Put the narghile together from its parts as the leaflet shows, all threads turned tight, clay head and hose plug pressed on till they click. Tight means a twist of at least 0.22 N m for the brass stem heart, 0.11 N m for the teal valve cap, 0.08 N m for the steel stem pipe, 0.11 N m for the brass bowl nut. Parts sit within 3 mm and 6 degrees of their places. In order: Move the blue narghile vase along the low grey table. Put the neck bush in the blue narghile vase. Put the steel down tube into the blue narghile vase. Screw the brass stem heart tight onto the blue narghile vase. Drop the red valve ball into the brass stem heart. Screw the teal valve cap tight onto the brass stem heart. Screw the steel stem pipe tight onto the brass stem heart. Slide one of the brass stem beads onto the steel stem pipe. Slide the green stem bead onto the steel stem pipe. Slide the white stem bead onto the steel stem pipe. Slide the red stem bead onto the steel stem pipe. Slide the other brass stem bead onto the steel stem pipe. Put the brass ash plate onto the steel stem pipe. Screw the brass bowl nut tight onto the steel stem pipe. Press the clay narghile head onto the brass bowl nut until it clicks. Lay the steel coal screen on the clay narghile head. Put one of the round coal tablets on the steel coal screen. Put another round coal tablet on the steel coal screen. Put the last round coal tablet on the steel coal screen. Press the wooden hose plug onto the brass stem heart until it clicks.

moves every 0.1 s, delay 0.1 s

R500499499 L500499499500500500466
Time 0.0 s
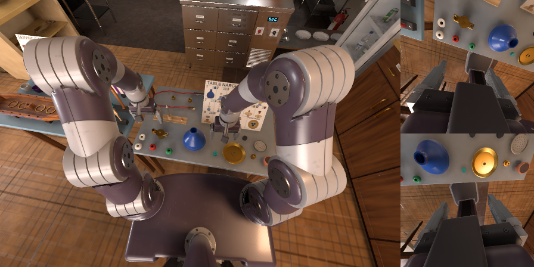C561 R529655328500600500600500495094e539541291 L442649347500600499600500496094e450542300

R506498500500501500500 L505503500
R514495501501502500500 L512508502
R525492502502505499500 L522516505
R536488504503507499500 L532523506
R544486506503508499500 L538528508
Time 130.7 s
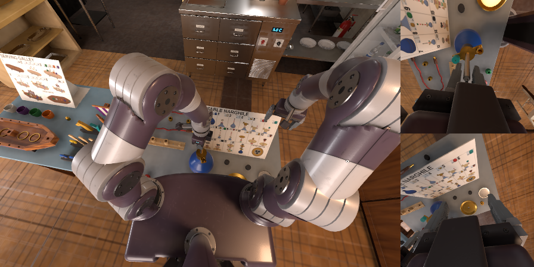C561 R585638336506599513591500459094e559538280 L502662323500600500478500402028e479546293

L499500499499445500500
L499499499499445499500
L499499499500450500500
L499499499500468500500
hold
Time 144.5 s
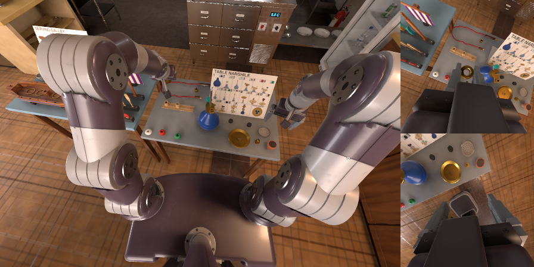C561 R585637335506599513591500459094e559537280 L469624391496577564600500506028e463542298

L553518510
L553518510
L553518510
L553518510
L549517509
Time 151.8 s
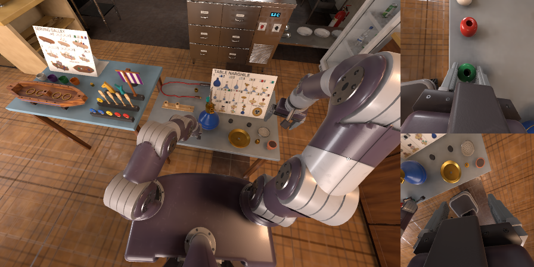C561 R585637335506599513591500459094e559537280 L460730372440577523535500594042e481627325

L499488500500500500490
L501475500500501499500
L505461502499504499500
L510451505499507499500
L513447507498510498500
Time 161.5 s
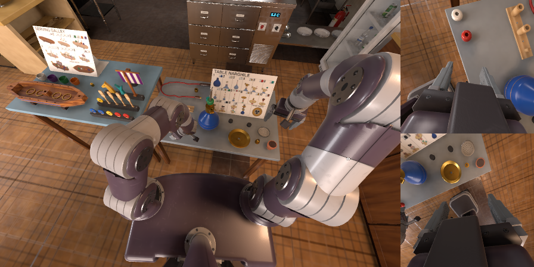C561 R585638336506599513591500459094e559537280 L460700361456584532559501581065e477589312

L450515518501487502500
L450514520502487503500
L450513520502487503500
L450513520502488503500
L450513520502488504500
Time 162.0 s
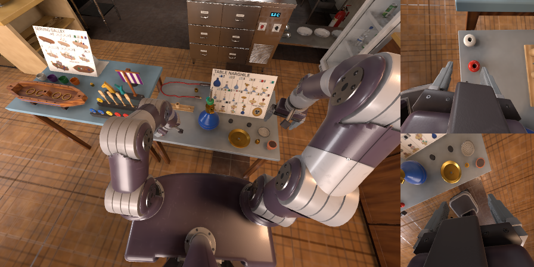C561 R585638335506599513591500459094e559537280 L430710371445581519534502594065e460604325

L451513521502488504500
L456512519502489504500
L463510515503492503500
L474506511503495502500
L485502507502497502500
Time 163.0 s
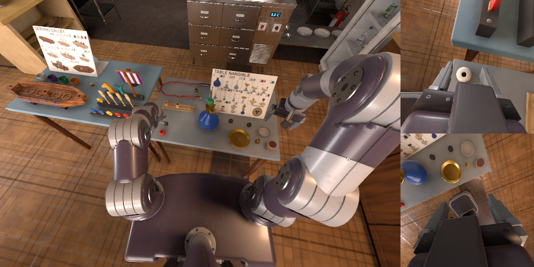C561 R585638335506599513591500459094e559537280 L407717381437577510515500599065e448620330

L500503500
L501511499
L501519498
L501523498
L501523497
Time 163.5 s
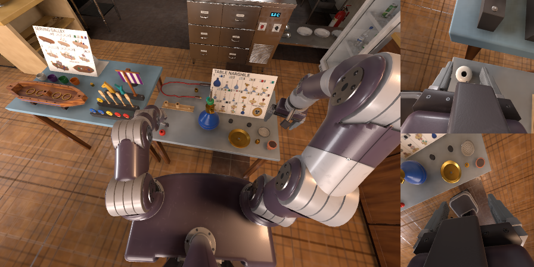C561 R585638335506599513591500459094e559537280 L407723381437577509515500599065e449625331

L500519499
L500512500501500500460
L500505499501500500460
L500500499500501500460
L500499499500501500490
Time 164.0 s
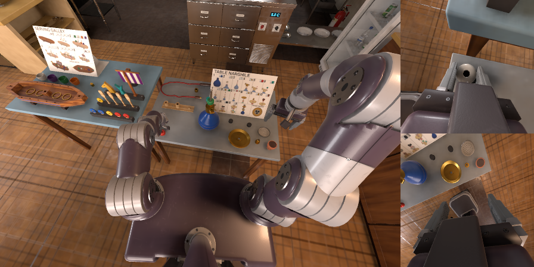C561 R585638335506599513591500459094e559537280 L407731381437577509515500599046e449634330

L500493499500500500490
Re500501501 L501481499500500500490e501479505
L508469501500502499500
L520459504499506498500
L530454506498509497500
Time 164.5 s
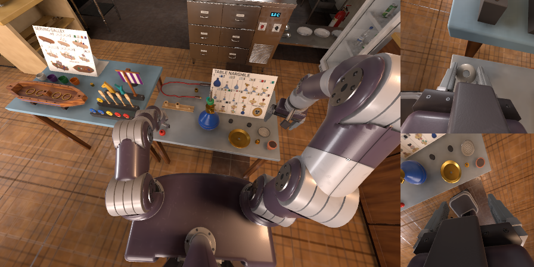C561 R585638335506599513591500459094e560537279 L410721381438577512518500598046e450626331

L535454507497511497500
L538456508497512496500
L539456508498513496500
L539457508498513497500
L540455508498514497500
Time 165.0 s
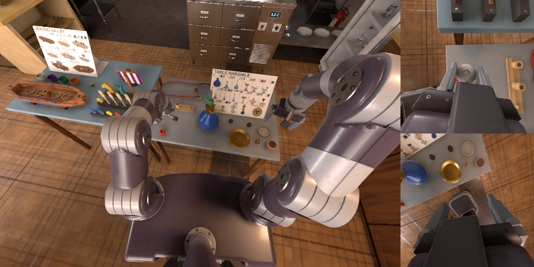C561 R585638335506599513591500459094e559537280 L429697386447581523540501591046e458600329

L540456508499513497500
L539456508499513498500
L539455509499514498500
L539456509500514498500
L540456508501514499500
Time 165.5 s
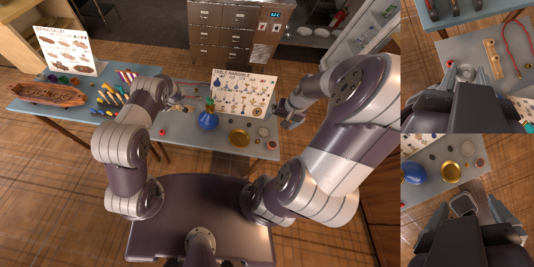C561 R585638335506599513591500459094e559537280 L451674391457584534563500578046e466579322

L540456509501514499500
L542457509501515500500
L544459509501516500500
L546462510502517500500
L549465511503518501500
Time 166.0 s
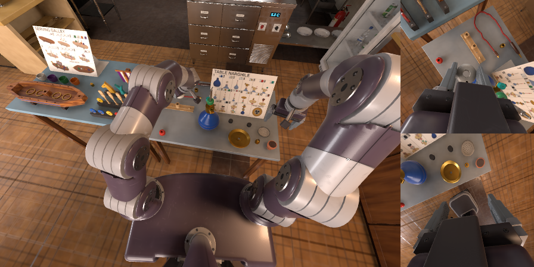C561 R585638335506599513591500459094e559537280 L474651396468583546582499557046e473566315

L553470511504517501500
L555476511504515501500
L554486511503513501500
L553495510504513501500
L543502508504511502500
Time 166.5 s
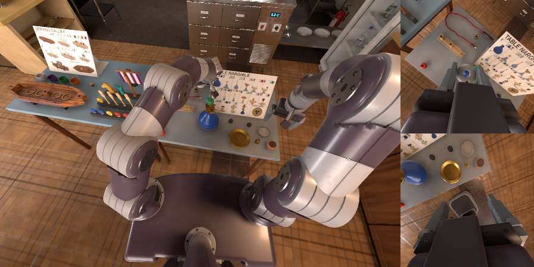C561 R585638335506599513591500459094e559537280 L503640402481579558595499532046e482564313

L531504506503508501500
L517504503502504500500
L506501500
hold
hold
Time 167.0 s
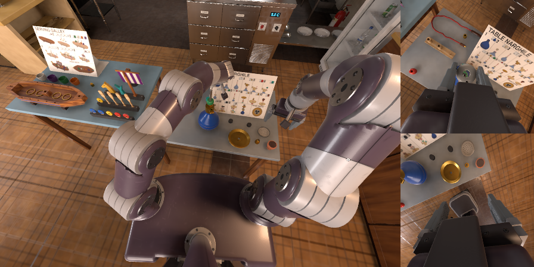C561 R585638335506599513591500459094e559537280 L515641404485577563597500523046e489570314

hold
hold
L498507498
L498515497
L498518498
L499517498
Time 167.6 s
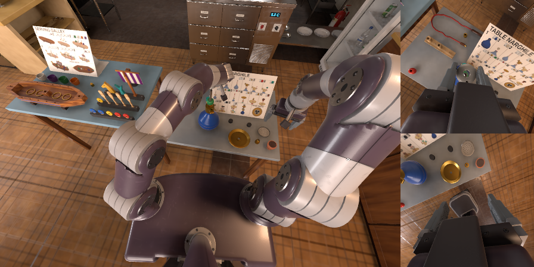C561 R585638335506599513591500459094e559537280 L514645404485577563597500523046e489571315

L499513499
L499510499
L499505499
L499503499
hold
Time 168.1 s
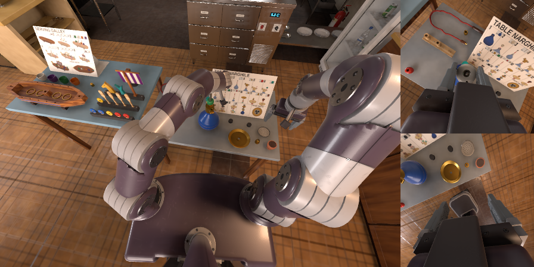C561 R585638335506599513591500459094e559537280 L515652404485577563597500523046e490575316

hold
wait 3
L498498499
hold
hold
hold
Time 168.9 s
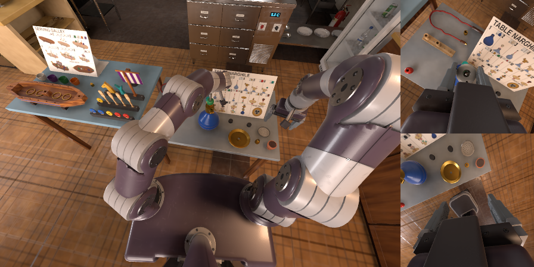C561 R585638335506599513591500459094e559537280 L514652404485577563597500523046e490575316

L499508499
L499519499
L499528499
L498532500
L498527500
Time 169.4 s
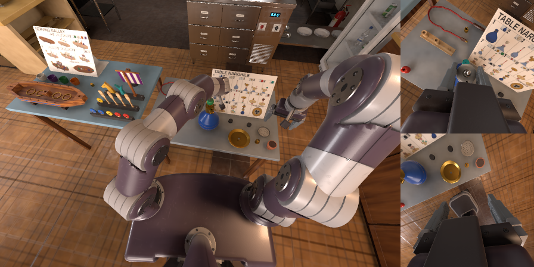C561 R585638335506599513591500459094e559537280 L514661404485577562597500523046e491580317

L498520499
L498511499
L498505500500500500515
L498502500
hold
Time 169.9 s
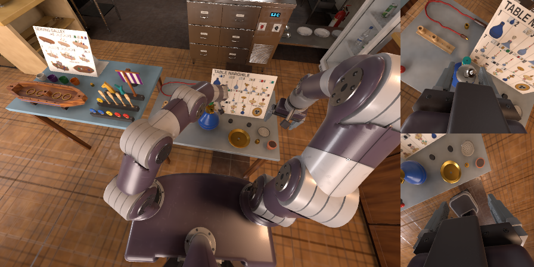C561 R585638335506599513591500459094e559537280 L514669404485577562597500523061e492586319

hold
L500497497
L501490491
L502481485
L503469480499501500500
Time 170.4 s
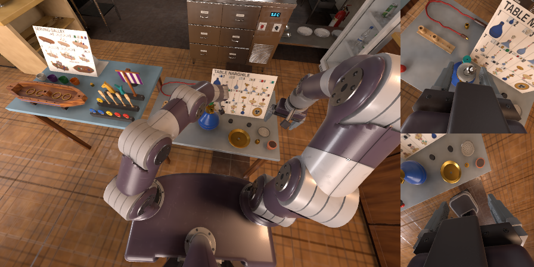C561 R585638335506599513591500459094e559537280 L515665401485577563597500523061e492583316

L504458478498501500500
L503449485495501500500
L498449493493502500500
L483463495490503500500
L468482494489503500500
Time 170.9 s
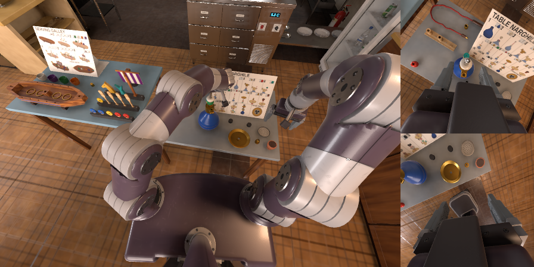C561 R585638335505599513591500459094e559537280 L515644395488581557598501519061e489567311

L460506492488504500500
L457525491487504500500
L457535491488503500500
L459538491491503499500
L460540491492503499500
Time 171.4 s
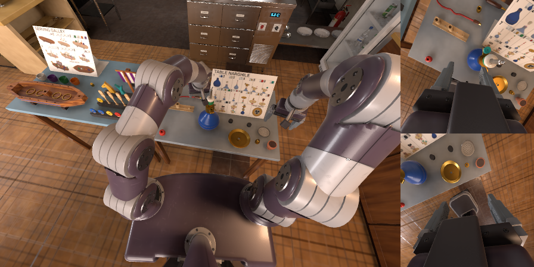C561 R585638335506599513591500459094e559537280 L494654390491592539599505512061e478562314

L461539491492502500500
L462539491493502500500
L462539492493503499500
L461540492493503499500
L462540492494502500500
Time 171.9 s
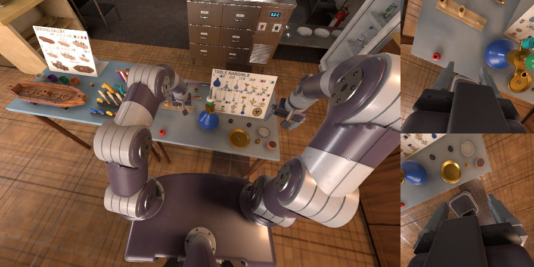C561 R585638335506599513591500459094e559537280 L473676386495597525600504506061e468570322

L463539492494502500500
L462539491493503499500
L461540492493503499500
L462539492494503499500
L463539492494502499500
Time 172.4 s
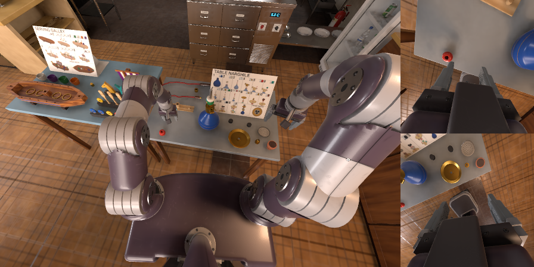C561 R585638335506599513591500459094e559537280 L453699382498599511600502500061e456586331

L464538492494502499500
L469533493495502499500
L475526494496502500500
L482518495497502500500
L490509498
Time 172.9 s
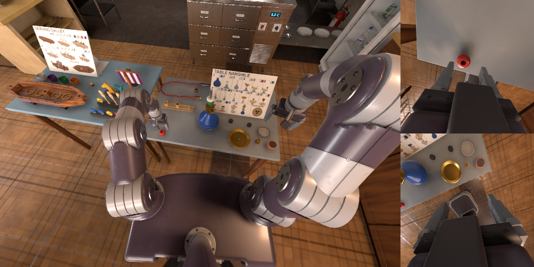C561 R585638335506599513591500459094e560537279 L436717378500600501600500496061e444604335

L496503499
L499499499500500501500
L500499499
hold
L500500499
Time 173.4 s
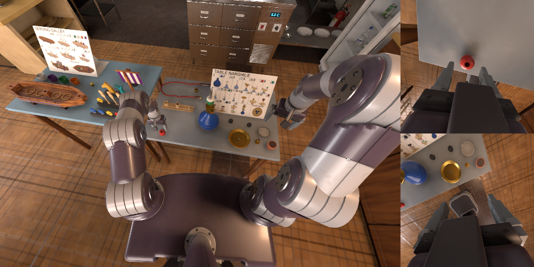C561 R585638335506599513591500459094e559537280 L434719378500600500600500495061e442607336

L500507498
L501516496
L501521497
L500521498
L500519498
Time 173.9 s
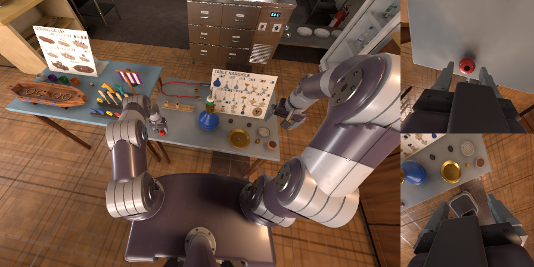C561 R585638335506599513591500459094e559537280 L434726377500600500600500495061e442612336

L500515498
L500508499
hold
hold
L500499499500500500460
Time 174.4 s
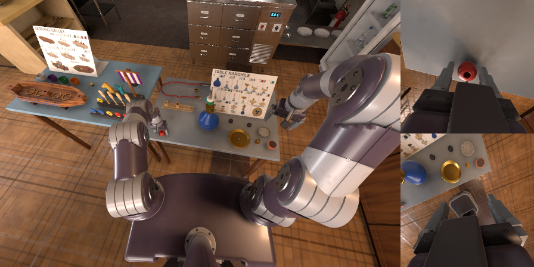C561 R585638335506599513591500459094e559537280 L434732377500600500600500495061e442619336

L500499499500500500460
L500499499500500500460
L500499499500500500490
L500497499500500500490
L500488499500500500490
L501476498
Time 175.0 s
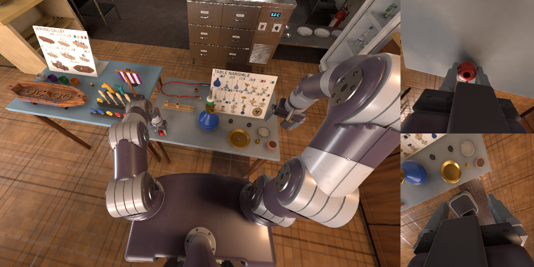C561 R585638335506599513591500459094e559537279 L434730377500600500600500495042e442617336

L504463495500499500500
L506453490500498500500
L508449485
L511447482499498500500
L512446481
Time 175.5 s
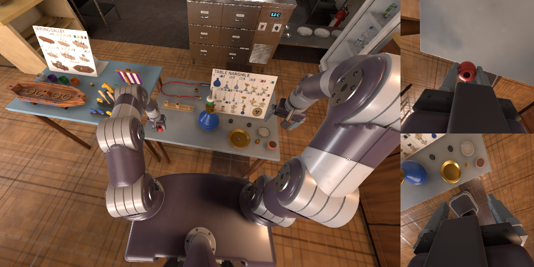C561 R585638335506599513591500459094e559537280 L438706371499600501600501498042e445591332

L511447481499498499500
L511448481499497499500
L511448481498497500500
L511446482498498500500
L511446482499498499500
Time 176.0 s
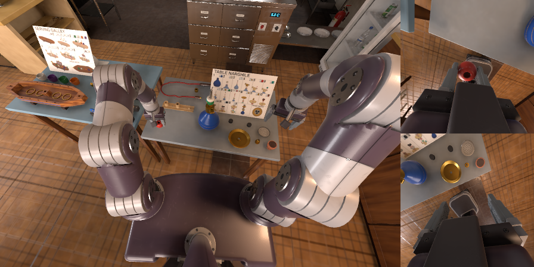C561 R585638335506599513591500459094e559537280 L443680363499600501600501502042e448570322

L511447481499498499500
L511448481499498500500
L510453483499498500500
L508460486499498499500
L506471490
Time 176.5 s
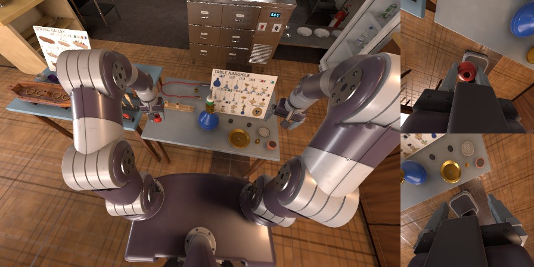C561 R585638335506599513591500459094e559537280 L449653354500600501600500506042e452550305

L504482494499499500500
L502490497
hold
hold
hold
hold
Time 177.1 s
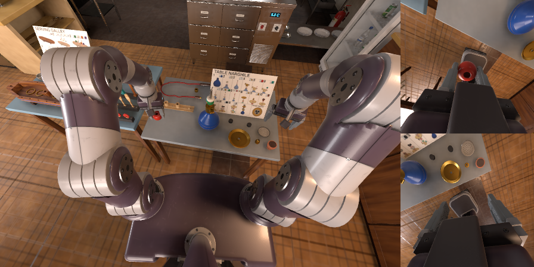C561 R585638336506599513591500459094e559537280 L450647352500600500600500507042e453545299

hold
L500500499
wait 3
L500499498 B501501498
B505504490
B511509479
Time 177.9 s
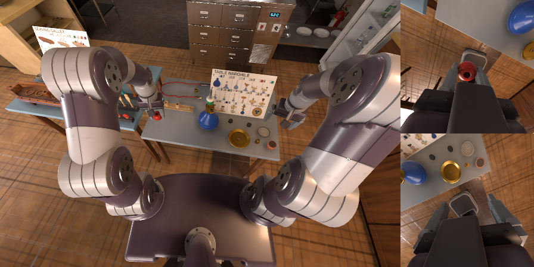C561 R585638336506599513591500459094e559537280 L450647352500600500600500507042e453545299

B517514469
B523518459
B528521450
B533525441
B536527435
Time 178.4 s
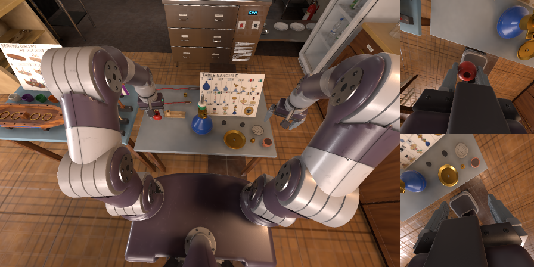C561 R585638336506599513591500459094e559537280 L450647352500600500600500507042e453545299

L500499500 B540530428
B542531425
B544532422
B544531422
B544532421
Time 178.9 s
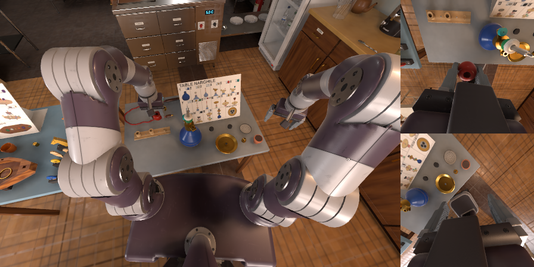C561 R586637336506599513591500459094e560537280 L451647352500600500600500507042e454545299

B542531425
B539529429
B537527433
B534525439
B529522447
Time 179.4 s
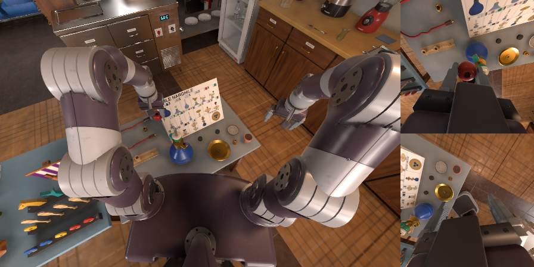C561 R585638335506599513591500459094e560537279 L451647351500600500600500507042e454545295

B524519456
B518515467
B513510477
B506505487
hold
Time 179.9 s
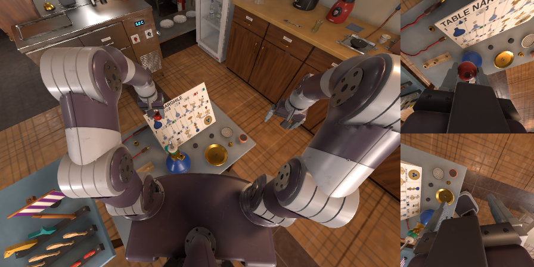C561 R586637335506599513591500459094e560537279 L451647351500600500600500507042e454545297

hold
hold
hold
hold
L504495490
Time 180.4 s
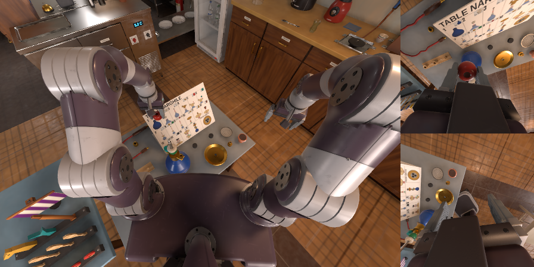C561 R585638336506599513591500459094e559537280 L450647351500600500600500507042e453545299

L509490478
L515485466500499500500
L520482459
Re500501501 L521482457499499499500e505481463
L519483459
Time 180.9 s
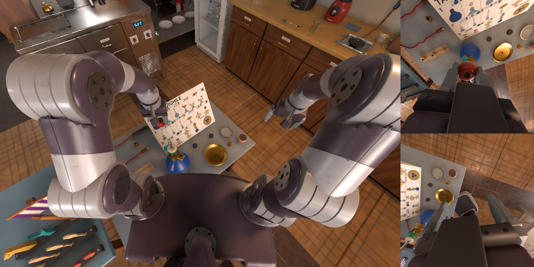C561 R585638336506599513591500459094e559537280 L458641337499600501600501508042e456539286

L514486468498499499500
L509491478
L505495489499499500500
hold
L500499499
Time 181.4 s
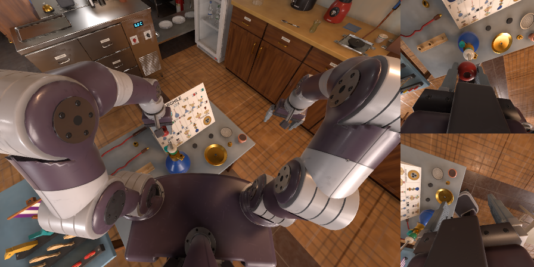C561 R585638336506599513591500459094e559538280 L463636324500600500599500510042e456535272

hold
L500501499
L502509496
Re500501500 L504517493e503500511
Re500502500 L505523492e504499517
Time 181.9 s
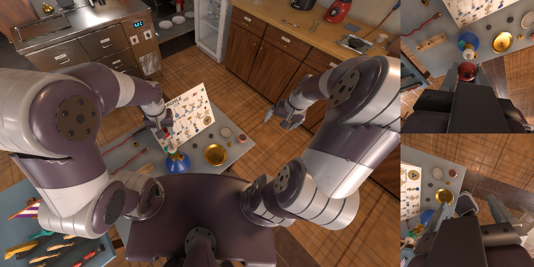C561 R585638336506599513591500459094e559538280 L464639324500600500599500510042e457535273

Re500502500 L505525493e505500520
L503522496
L501518498
L499514498
L499510498
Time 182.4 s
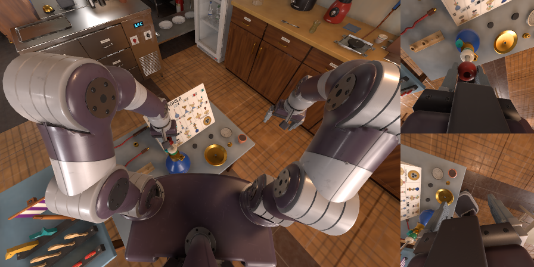C561 R585639336506599513591500459094e559539280 L466652321500600499599500510042e459537282

L500505499
hold
hold
L499499499
L499500499
L499506499
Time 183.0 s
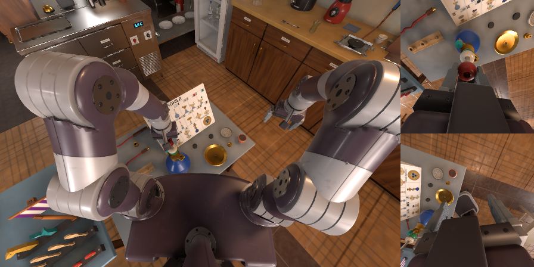C561 R585639336506599513591500459094e559539280 L466655321500600500599500510042e459539285

L499513499
L499520500
L499523500
L499519500
L499513499
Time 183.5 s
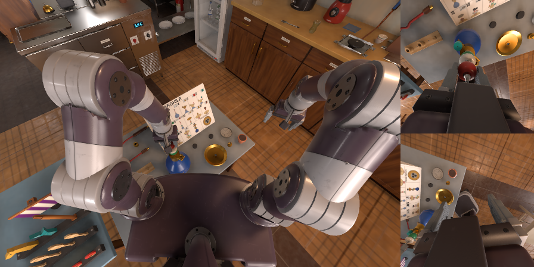C561 R585639336506599513591500459094e559539280 L466663321500600499599500510042e461543292

L499509499
L499505499500500500514
L499502500
hold
hold
